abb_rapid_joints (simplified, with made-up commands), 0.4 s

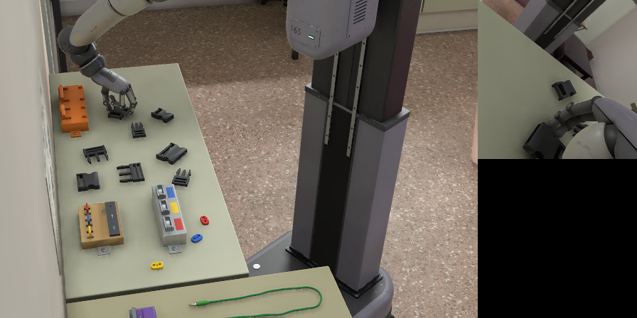R joints 98 10 -43 76 -123 83 -9, 373 -356 15, 0 0 -100, -49 87 0, 38, tips 13 13 105, 20 64 106, 5 63 105, -8 34 55. Torso joints 812. Base. Camera 1320 966 1058, -58 -56 -59, -71 70 3
MoveAbsJ [98.4,10.4,-43.1,76.4,-123.1,83.1,-8.8], v10, fine, tool0;
g_MoveTo 37.7;
Set_thumb [12.9,13.4,104.6];
Set_index [19.8,64.3,105.5];
Set_middle [5.0,63.2,105.3];
Set_ring [-8.2,33.6,55.3];
Set_torso [811.9];
Set_base [0.0,0.0,0.0];

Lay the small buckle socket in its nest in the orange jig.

MoveAbsJ [98.0,10.5,-42.9,76.0,-122.9,82.9,-8.6], v10, fine, tool0;
g_MoveTo 17.1;
Set_thumb [13.0,14.3,104.6];
Set_index [19.8,55.1,105.5];
Set_middle [6.0,60.6,105.4];
Set_ring [-8.3,33.4,55.6];
